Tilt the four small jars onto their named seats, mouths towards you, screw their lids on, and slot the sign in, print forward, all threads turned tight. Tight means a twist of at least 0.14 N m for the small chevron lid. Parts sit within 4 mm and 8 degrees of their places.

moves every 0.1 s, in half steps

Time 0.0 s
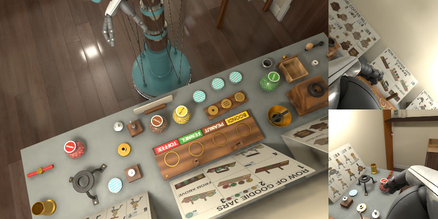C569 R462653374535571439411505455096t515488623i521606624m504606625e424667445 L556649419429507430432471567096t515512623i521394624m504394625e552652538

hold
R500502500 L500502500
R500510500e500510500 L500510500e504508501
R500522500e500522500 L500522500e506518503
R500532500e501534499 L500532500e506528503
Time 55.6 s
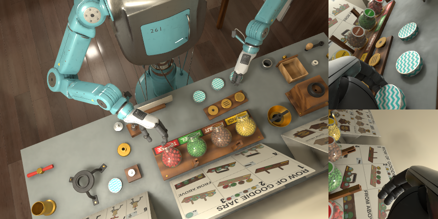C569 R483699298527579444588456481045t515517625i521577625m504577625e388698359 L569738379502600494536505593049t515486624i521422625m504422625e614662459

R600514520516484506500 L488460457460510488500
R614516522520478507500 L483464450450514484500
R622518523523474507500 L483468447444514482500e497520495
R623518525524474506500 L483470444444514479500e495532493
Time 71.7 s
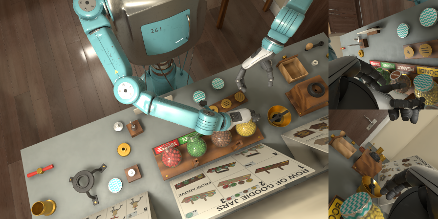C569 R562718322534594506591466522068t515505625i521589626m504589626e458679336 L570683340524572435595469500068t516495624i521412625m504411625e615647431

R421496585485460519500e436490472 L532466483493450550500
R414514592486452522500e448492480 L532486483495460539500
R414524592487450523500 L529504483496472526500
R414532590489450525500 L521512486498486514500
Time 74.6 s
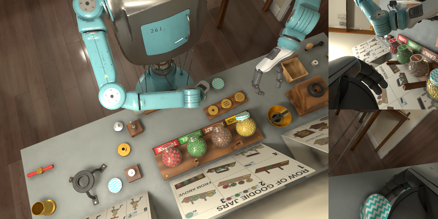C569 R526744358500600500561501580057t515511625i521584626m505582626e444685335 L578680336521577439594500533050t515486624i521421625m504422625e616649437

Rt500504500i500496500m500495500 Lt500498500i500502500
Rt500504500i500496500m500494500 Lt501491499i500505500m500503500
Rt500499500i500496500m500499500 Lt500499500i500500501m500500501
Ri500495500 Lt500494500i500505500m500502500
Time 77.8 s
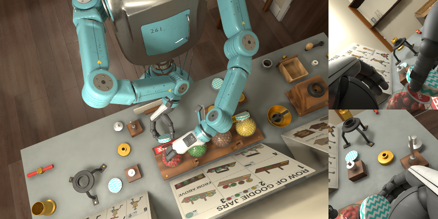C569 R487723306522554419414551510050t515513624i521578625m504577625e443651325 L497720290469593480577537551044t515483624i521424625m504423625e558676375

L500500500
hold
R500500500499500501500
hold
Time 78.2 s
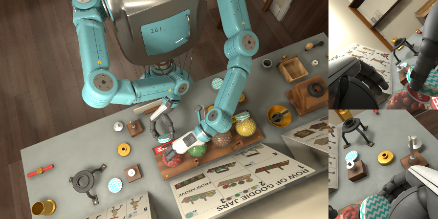C569 R487723306522554418414550510050t515513624i521578625m504577625e443651325 L497720290469593480577537551044t515483624i521424625m504423625e558676375

hold
R500500500 L501498499
hold
hold
hold
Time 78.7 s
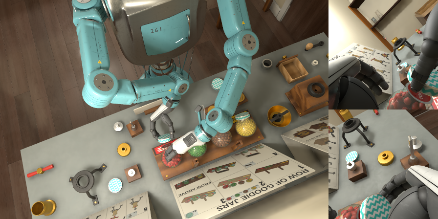C569 R487723306522553418414550510050t515513624i521578625m504577625e443651325 L497720290469593480577537551044t515483624i521424625m504423625e558676375

R502506491500500497500 L499512501e500500500
R505512483500498497500 L497524503500498500500e497502500
R505512480 L499528501e494504500
R506510484 L500522500e492504500
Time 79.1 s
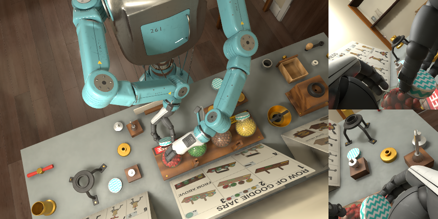C569 R488725303523553418415551510050t515513624i521578625m504577625e443652325 L497724290469593479577537552044t515483624i521424625m504423625e557676375

R506508487 L500516500e493504499
R504506490 L500512500e496502499
R501506493 Le499500499
R497506495 Lm500502500
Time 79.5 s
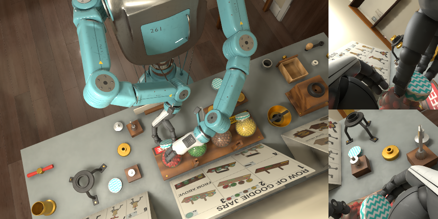C569 R489726301523553418415551509050t515513624i521578625m504577625e444653326 L497725290468592479577538552046t515483624i521423625m504421625e556676375

R496506496497498497500
R496506496497494495500 Lm500503500
R496506496494490492500 Lm501504500
R497504495492490490500 Lt500500501
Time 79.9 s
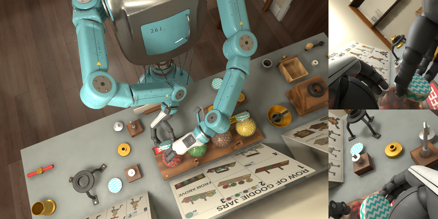C569 R488727300529549418417555503050t515513624i521578625m504577625e441653325 L497725290468592479577538552046t515483624i521423625m504421625e557676375

R501504496494492492500
R503504494496494496500 Lm500505500
hold
hold
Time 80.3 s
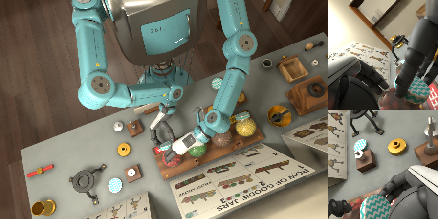C569 R488728300533546418418557499050t515513624i521578625m504577625e440654325 L497725290468592479577538552046t515484625i521423625m504422626e557676375

hold
R501500499509512481500 Li501500501m501505499
R501500499519526458500 Lm501506499
R501502499528538433500 Lt499499499
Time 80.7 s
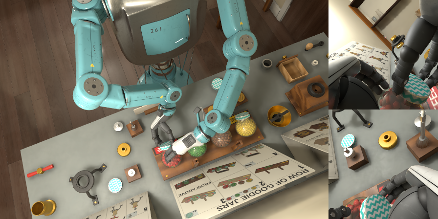C569 R488728300532547418432572514050t515513624i521578625m504577625e435654324 L497725290468592479577538552047t515484625i522423626m504422626e556676375

R503502497531546418500e402512501 Li500501500
R501502496535550410500 Lm500506498
R501502496536552409500 Lm500507498
R501502496535552407500 Li499501499
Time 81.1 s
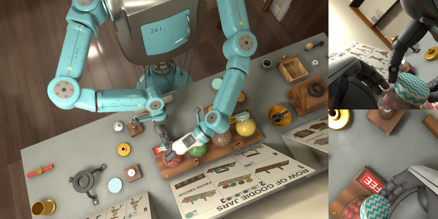C569 R489728300532547418498587549050t515513624i521578625m504577625e414658326 L497725290468592478577538552047t514484624i522423626m504422625e556676375

R503500497533550409500 Lt500498500
R500500497528542423500
R500500497522530442500 Lm501507499
R500500497512516468500 Lt501497500
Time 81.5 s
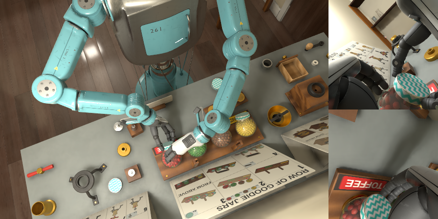C569 R489728300532547418551564557049t515513624i521578625m504577625e397666333 L497725290468592479577538552047t515484624i521423625m504422625e556676375

Lt501496500i500502500m501503499
R503500497500500497500 Lt501493500i500504500
hold
hold
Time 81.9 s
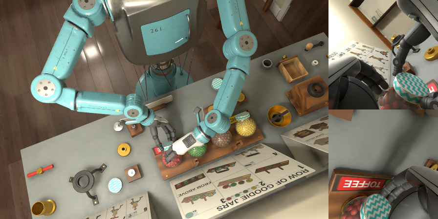C569 R489728300532547418554563557049t515513624i521578625m504577625e395667334 L497725290469593479577538552045t515482624i521423625m504421625e557676375

R501502499500498503500t501510499i500493499m500496499 Lt500496500m500503500
R501502499499498504500t499500500i500499500m500499500 Lt500497500i500503500
R501500499499496504500t500499500i500501500m500501500 Lt500498500i500502500
R501500499497496506500t499499500i500502500m500502500 Lt500499500m500502500
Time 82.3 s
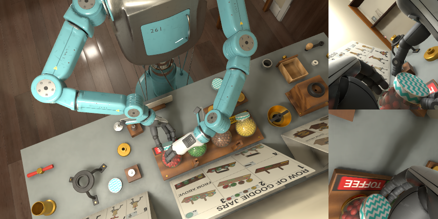C569 R489728300533547418551564557053t516511624i521580625m504578625e396667334 L497725290469593479577538552046t515483625i521423626m504421625e557676375

R500500497497496506500t500499500i500502500m500502500 Li500502500
R499502499498496509500t500497500i500502500m500503500 Lt500500499i500501500
R497502500495492517500t500496500i500505500m500506500
R499500501488484532500t500498500 Lt500499500i500502500
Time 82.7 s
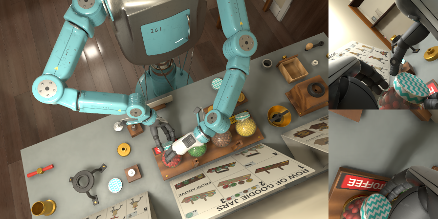C569 R488728300532547418541571557060t515508624i521584625m504583625e398666333 L497725290469593479577538552047t515484624i521422626m504421625e557676375

R500500500479468556500e559466470 Lt501495500i500504500m501503500
R500500500470456578500 L501508501t501494499i500505499m501504499
R500500500467450591500 Lt501494499
R500500500464448594500 Lt500496499
